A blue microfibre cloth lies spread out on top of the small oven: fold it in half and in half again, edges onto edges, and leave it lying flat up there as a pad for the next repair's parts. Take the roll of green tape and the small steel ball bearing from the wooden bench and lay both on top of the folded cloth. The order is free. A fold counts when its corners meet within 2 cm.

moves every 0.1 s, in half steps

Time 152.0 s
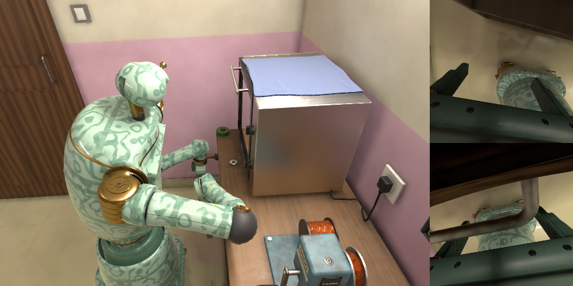C537 R486727421499600500504500400110e510644360 L475744500500600501504501400110e406703485

hold
L499498503500504500500
L499494507499508498493
L500490513498516496500
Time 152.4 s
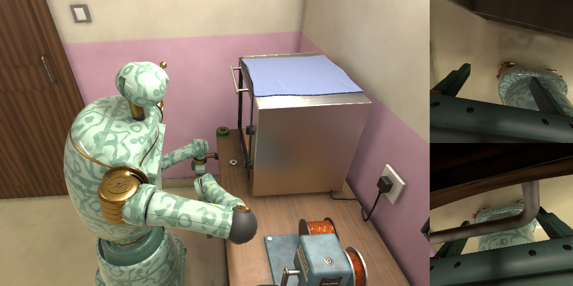C537 R486727421499600500504500400110e511644360 L475743501500600500500500400103e406704486

L499486522497526497494
L497482528496532495500
L498480529496534495494
R498498501 L497480528496534495500
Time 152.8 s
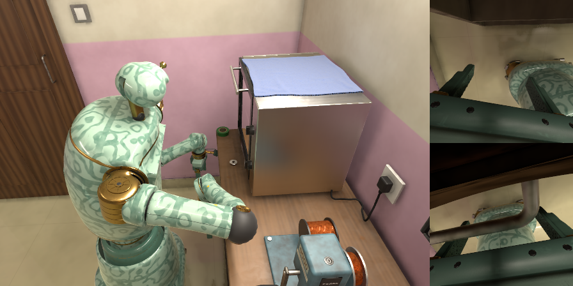C537 R486727421499600500504500400110e511644360 L475739507503600496476497403091e405703493

L499480527496534495500
L499484522497528497500
L500490515497518497500
L500494509499508498500
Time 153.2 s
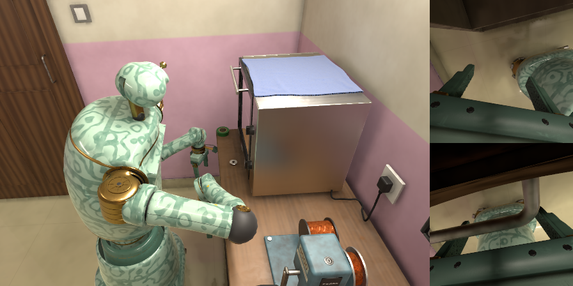C537 R486727421499600500504500400110e511644360 L475737511505600493459496409091e405703500

hold
hold
L498500501500500500500
R500496500 L500496500e496494511
R500488500e496480502 L500488500e491482533
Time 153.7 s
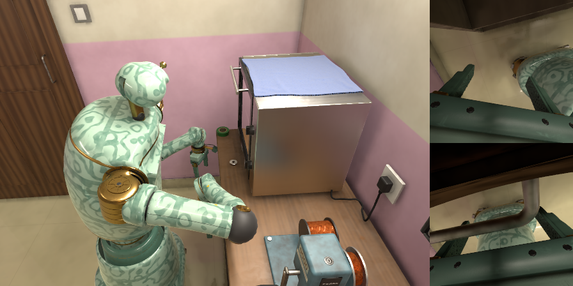C537 R486727421499600500504500400110e510643360 L475736511505600493459496409091e405702502

R499476498e493464503 L500476500e488468550
R497466499499500498500e490452502 L498466501499500498500e489456556
R500456500e486444504 L498456501e490448560
R500448500e486436502 L500448500e495442566
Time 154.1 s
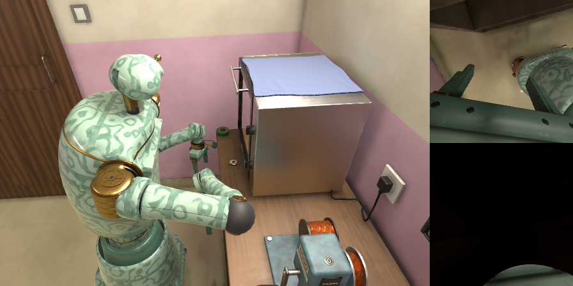C537 R486720421500600499504499400110e508634360 L475729511505600493458496409091e402694514

R500448500e485436500 L500448500e500440562
R498452501e484442499 L500450500e501442550
R498456501e484448499 L498454501e501444539
R497458499e484448499 L498458501e501444535
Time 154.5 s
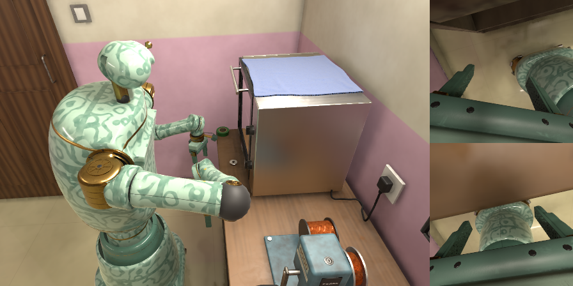C537 R486709421500600500504500400110e505620361 L475718511505600493458496409091e403681525

R500456500e484448499 L500458500e503444534
R500456500e485448500 L500456500e504442533
R500456500e485448500 L500454500e504442533
R498458501e485452500 L500458500e504444527
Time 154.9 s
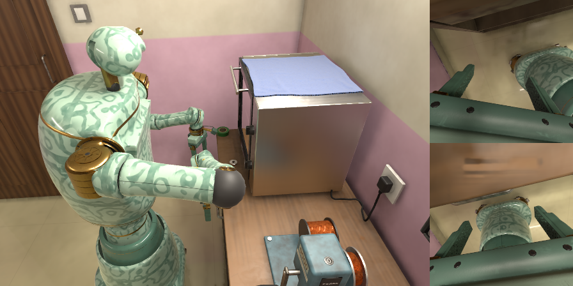C537 R486700421500600500504499400110e502609361 L475709511505600493458496409091e404668532

R498460501e485452500 L500458500e504444527
R500458500e487452500 L498458501e505442529
R500458500e487452500 L498458501e505442529
R500460500e487454500 L497458499500500500500e506442526
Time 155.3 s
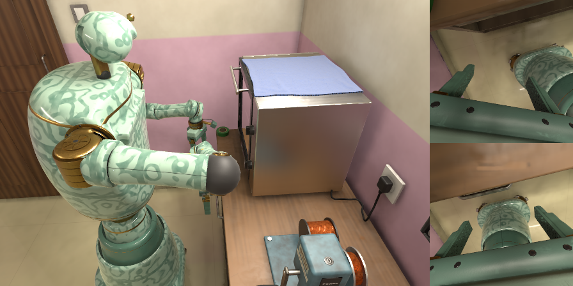C537 R486691421500600500504500400110e499599361 L475700511505600493458496409091e405656538

R499462498e487454500 L500460500e506442523
R499458498e487452500 L500458500e508438527
R498458501e487452501 L500458500e510438526
R498460501e487454501 L498460501e511436528
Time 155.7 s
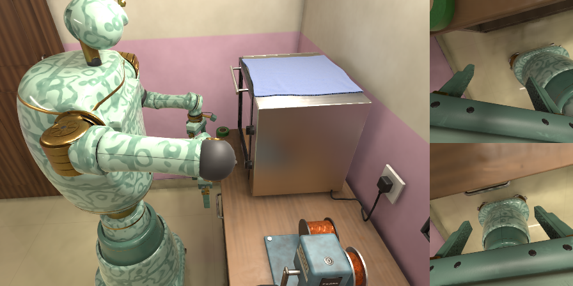C537 R486682421500600500504500400110e496588361 L475691511505600493458496409091e406642544

R500462500e489456501 L498462501e512434530
R500466500501500502500e490460502 L498466501500500500500e513436527
R500476500e491468504 L500476500e511442519
R497488499e493480503 L500486500e513454518
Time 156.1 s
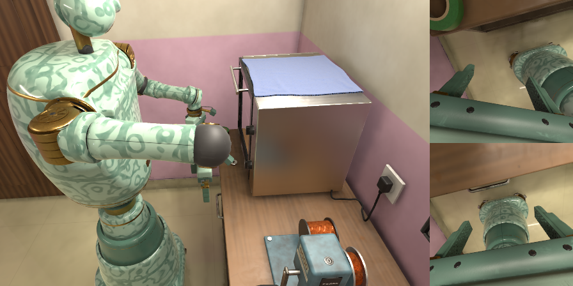C537 R486675421499600500504500400110e494580362 L475684511505600493458496409091e409629549

L498494501500500500500e510472517
R500500500
hold
hold
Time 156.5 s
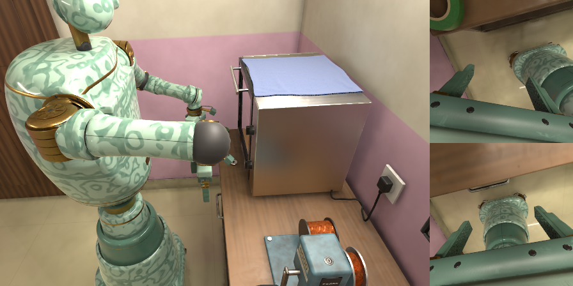C537 R486675421499600500504500400110e494579362 L474684511505600493458496409091e410625552

hold
R500488500500504500500 L502488499500502500500
R501474502501508502495 L506474499500506500497
R503454505503516503500 L510452498497512499500
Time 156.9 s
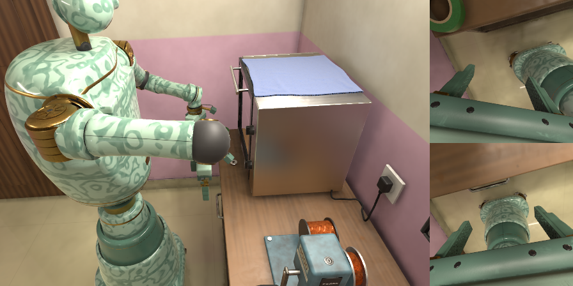C537 R486672421499600500501500400105e493578361 L475681511505600493456496410088e411624553

R505436506504522505495 L512430497497516499497
R507418510506528508500 L516412497498520496500
R508408512506532508495 L519402498497524497500e536454525
R508404512508534507500 L521398497497524497500e539454522
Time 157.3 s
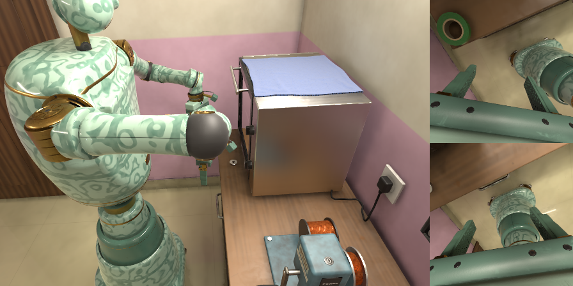C537 R488656423495600505481504402095e492570356 L478664510506599490443495418085e417615558

R508404512508534507495 L521396497497524497496e541450521
R508404512506534508500 L520396495497524497500e542450518
R508404512507534510496 L520396495497524497500e542452514
R508404512509534509500 L520396495497526497500e544454510
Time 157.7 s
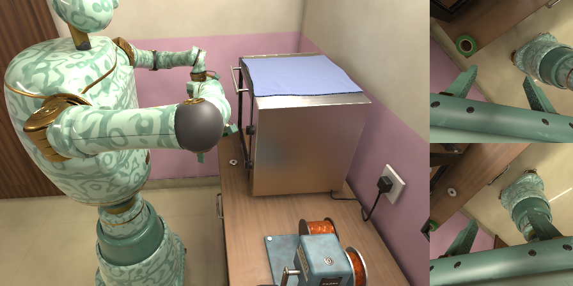C537 R490635426492599513456508411086e490561350 L483641510506599487430495429081e426605562

R508404512508534507495 L518396496497526497495e545454506
R509404514506534508500 L520398495497524497500e544454504
R509404514506534508495 L521396497497524497500e546454499
R509404514506534508500 L520396495497524497500e547446496
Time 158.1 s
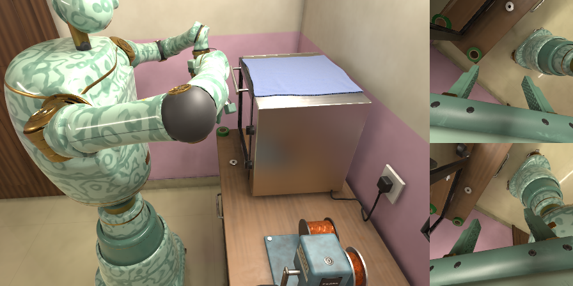C537 R492614429490597520434509425076e487553347 L487619509506599484417496444076e436594563

R510404513508534507495 L520396495497524497496e539432499
R512408512508534507500 L520398495497524497500e536424497
R518414511508534507500 L522400496497524497500e531426495
R535428513508534507500 L534414497496524495500e535436486
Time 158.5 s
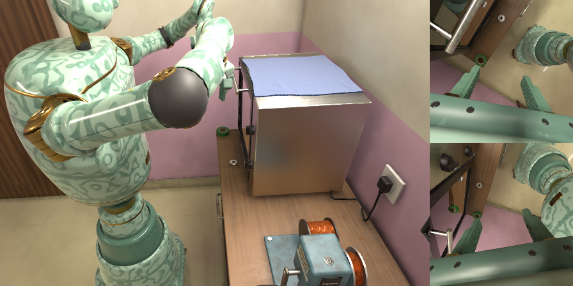C537 R495594431491596528417509446071e484545346 L492597508504598480409496460072e444579562

R552446513509534509500 L549430497496524495500e541446479
R572466513506534508500 L572450498497524497500e548452471
R587480512506534508500 L588468499497524497497e554458464
R594486512508534507500 L597480499496524495500e556464459
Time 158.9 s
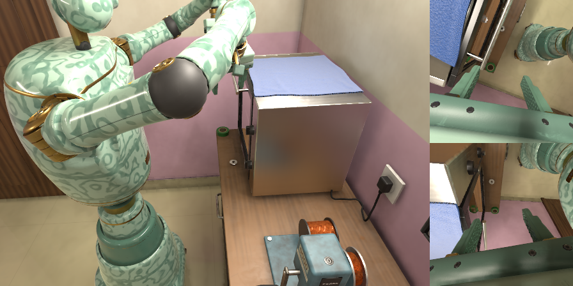C537 R510585434493593535405505469071e485544350 L507586508501597477403496478069e454568556

R593488510507534506500 L599484500497522493500e554470455
R584490510507530506500 L592486499498520492500e554476451
R572492508506526504500 L579490499499518494500e550480450
R554494506505520502500 L555494501498512496500e536484463
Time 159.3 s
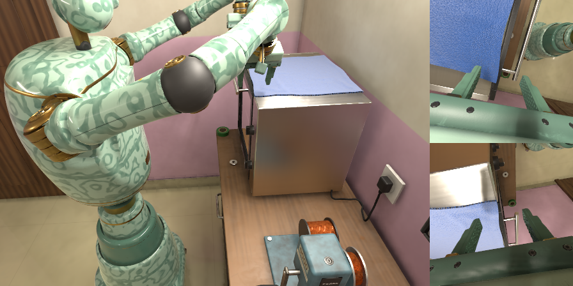C537 R529583436497591541400500491071e487546358 L526583508500597474400498494069e466562545

R532496503503512501500 L533496500498506496500e522492476
R512498503 L515498500e510502489
R503498501501502497500 L503500501501502497500
L497500499
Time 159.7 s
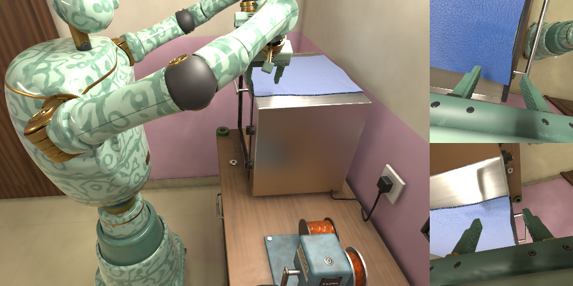C537 R533582436498591542400500497071e488546360 L531582508500596474400500498069e469561542

L499500498
hold
hold
R497502499498500501488 L496502502500498500491
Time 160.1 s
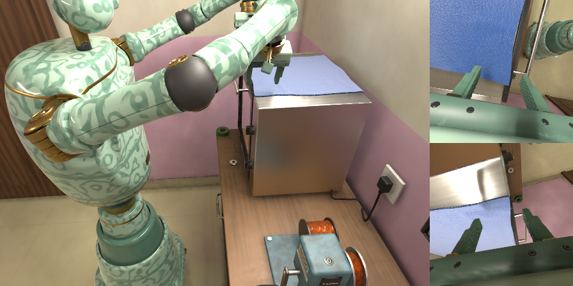C537 R533582436499591543400500497071e488546360 L531583508500597474400500498069e469561542

R496510500 L495508503
R494520501499500503469 L492518506501500502468
R494530501500500504500 L489530510500500504500
R496532500 L491532509
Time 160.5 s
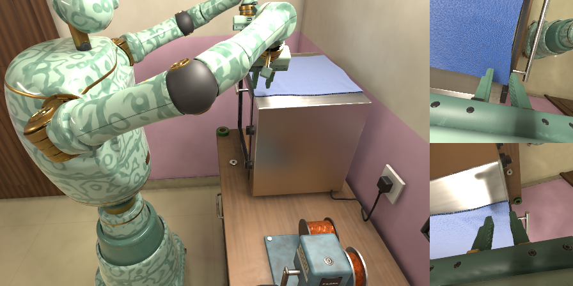C537 R532587436497591542400498497028e488548360 L529587509499597474400498497028e467564544

R496530500 L494530505
R496524502 L496524500
R496518502 L497518497
R498512501 L499512498
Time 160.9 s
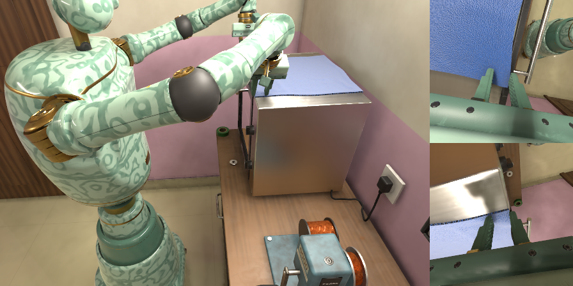C537 R532591437497591542400498497029e489551358 L529592510499597474400498497028e466567546

R498512501499500503497 L500510500
R498510501499500503509
R498508501
R500508500 L500506500
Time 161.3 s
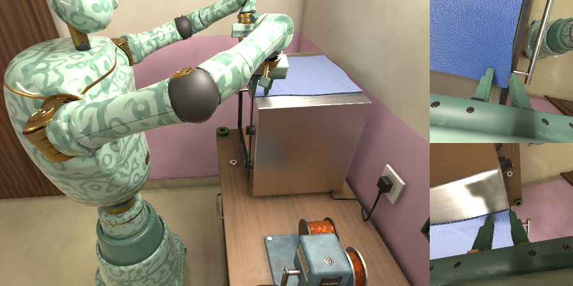C537 R532591437497591542400498497027e489551358 L528592510500597474400499497028e466568546

R500506500
hold
L500504500
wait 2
R503506501 L503506501
R509506500 L509506500
R513508500 L513506500
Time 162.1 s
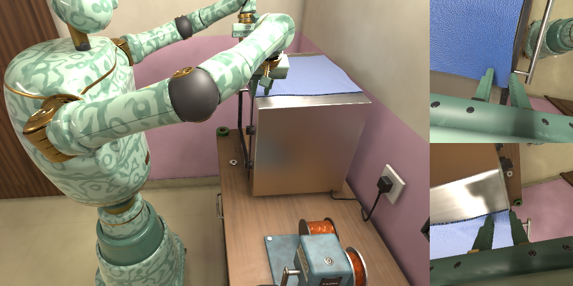C537 R532591436497591542400498497027e489551359 L529592510499596474400499497028e467567545

R516508501 L516506501
R516508501 L516506501501500502500
R516508501 L516506501
R515508500498500501490 L515506500501500502490
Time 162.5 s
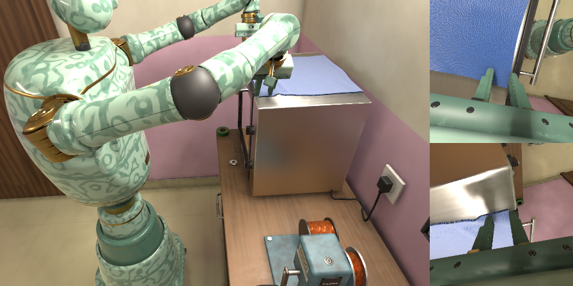C537 R535591437497591542400498497027e490551361 L532592510499596474400498497028e469567543

R512508501498500501490 L512506501501500502490
R507508501498500501490 L507506501500500500494
R504506500 L504506500
R504506500501500502493 L504506500501500502495
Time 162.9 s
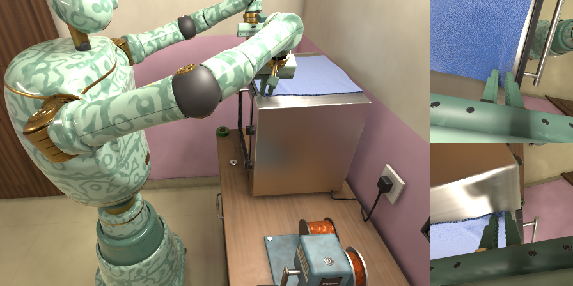C537 R537591437497591542400498497013e490551362 L533592510499596474400498497012e470567542

R507508501501500502494 L507506501501500502500
R507508501498500501495 L507506501
R507506501 L507506501
R507508501 L507506501
